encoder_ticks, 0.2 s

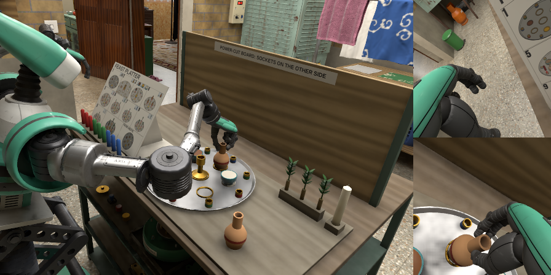R joints 106 58 -80 101 -120 80 -123, 637 -260 103, 3 -2 -100, 97 -23 3, 19, tips 14 30 124, 23 64 125, 4 64 125, -10 43 56, -22 42 51. L joints 91 113 -47 121 97 -78 23, 410 456 203, -1 0 -100, -98 -17 0, 67, tips 15 -6 125, 24 -88 126, 6 -88 125, -10 -40 66, -22 -39 60. Torso joints 155. Base. Camera -71 -927 620, 61 65 -45, 75 -66 7
3259,2702,1136,3202,687,2954,649,19,14,30,124,23,64,125,4,64,125,-10,43,56,-22,42,51,3081,3333,1512,3422,3148,1156,2306,67,15,-6,125,24,-88,126,6,-88,125,-10,-40,66,-22,-39,60,155,0,0,2048

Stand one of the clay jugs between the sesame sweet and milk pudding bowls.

3258,2702,1136,3203,687,2954,650,23,15,27,124,23,68,125,4,68,125,-10,42,56,-21,42,51,3081,3333,1512,3422,3148,1156,2306,67,15,-6,125,23,-88,126,6,-88,125,-10,-39,66,-21,-39,60,155,0,0,2048
